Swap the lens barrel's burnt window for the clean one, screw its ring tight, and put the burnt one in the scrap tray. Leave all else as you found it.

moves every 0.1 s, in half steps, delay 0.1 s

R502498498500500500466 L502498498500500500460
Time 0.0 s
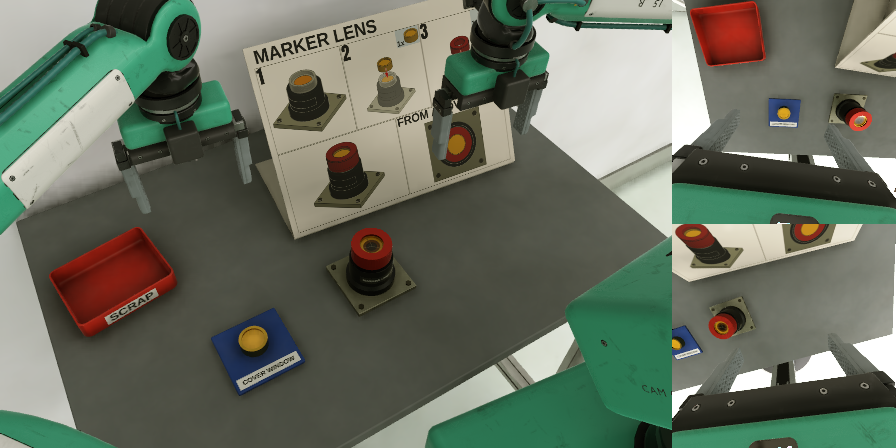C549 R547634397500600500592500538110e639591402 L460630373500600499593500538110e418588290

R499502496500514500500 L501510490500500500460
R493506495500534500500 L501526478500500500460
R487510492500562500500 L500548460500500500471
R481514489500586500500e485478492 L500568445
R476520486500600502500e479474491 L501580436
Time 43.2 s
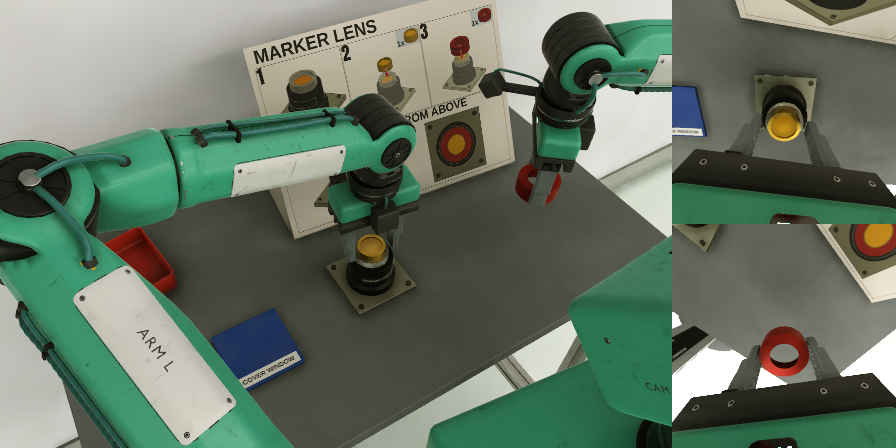C549 R570657399500600500518500598057e664610400 L513672382500600500593500538056e439592330

R479498493 L499474496
R458500486e455486518 L495454493e500478486
R430502478500500498500e426480526 L468444481e481476463
R413502473501500496500e401480530 L440448465e458486441
R401502471499500494500e387484530 L418466452e442500427
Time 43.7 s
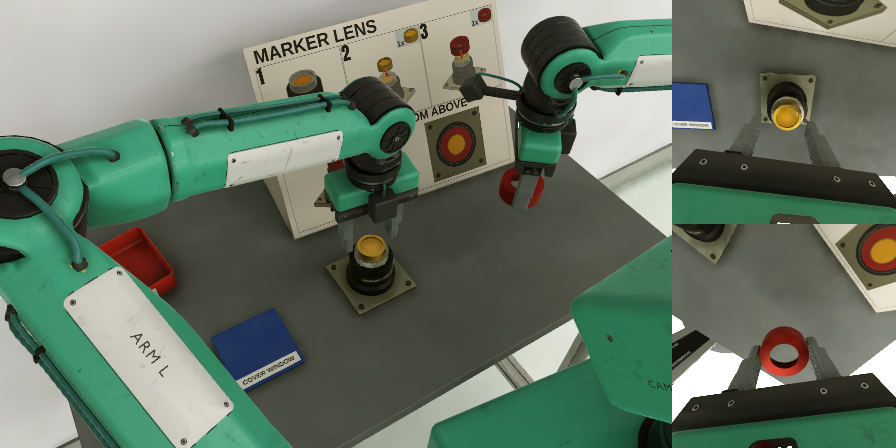C549 R560658396501600500518500598057e649606405 L509662380500600500593500538056e434588322

R399502471499500494500e381486523 L407482448e435512418
R401504469499500494500e381488515 L405492446e436520412
R403504470499500494500e379490509 L405494444e443526409
R403504472499500494500e381494501 L405492444e447528405
R403504472499500494500e383498495 L405492446e453532406
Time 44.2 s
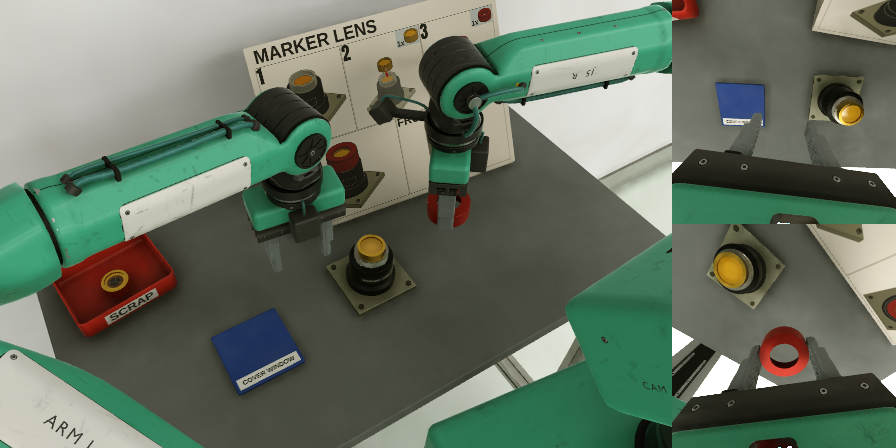C549 R536659389507600499518500598057e623603409 L486659368500600501593500538056e421591302

R407508472499500494500e388502490 L407492446e459534407
R415516475e403508488 L412494449e467536410
R444526484 L431494460
R475530492 L456494471
R496520499 L482496485498500502500
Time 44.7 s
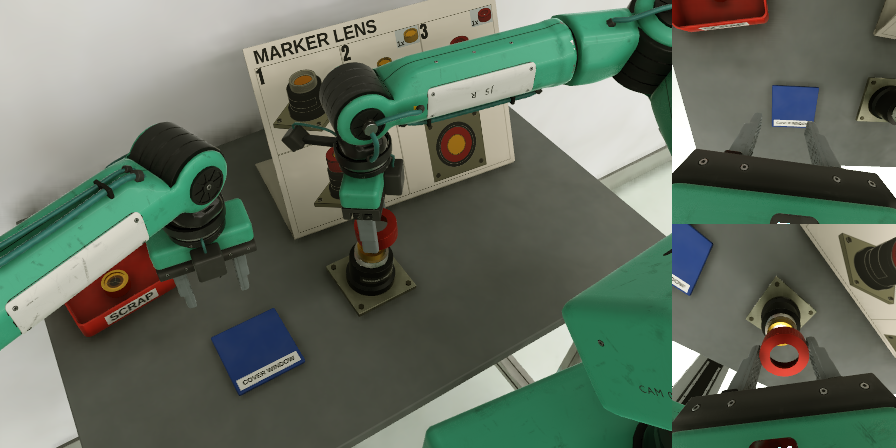C549 R512664383512599498518500598057e596604406 L461657353501600501593499538056e409601275

R502508500 L497496495
R502500498500500500500
hold
R502496498
hold
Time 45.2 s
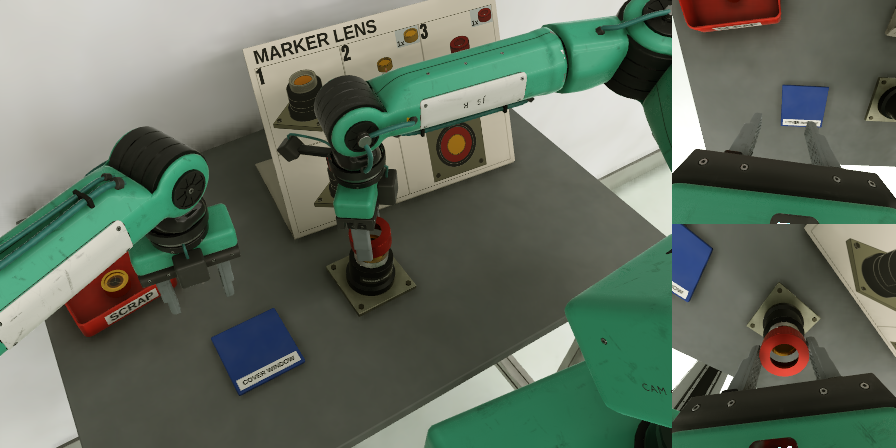C549 R511666383512599498518500598057e595605406 L459657352500600500593500538056e409602274

R506496501 L506498501
R506496501
L506498501
R504498499
hold
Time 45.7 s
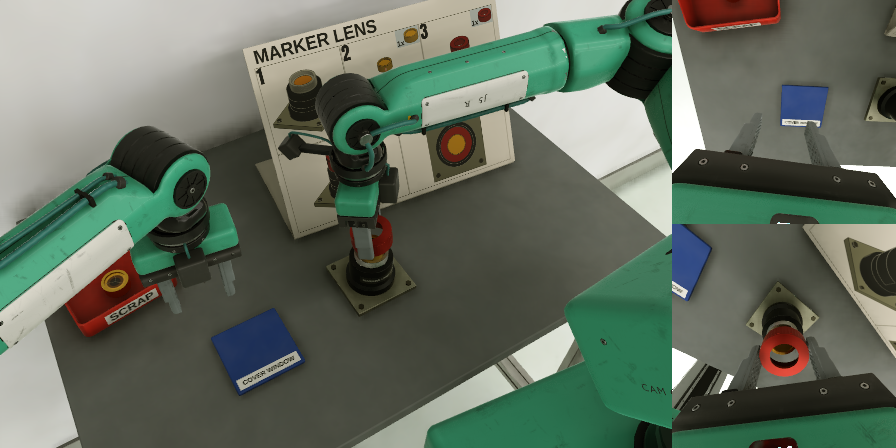C549 R512666383512599498518500598057e596605406 L460657353500600500593500538056e409601275

hold
R498508498
R496518497
R498520500
R502514500 L502498498
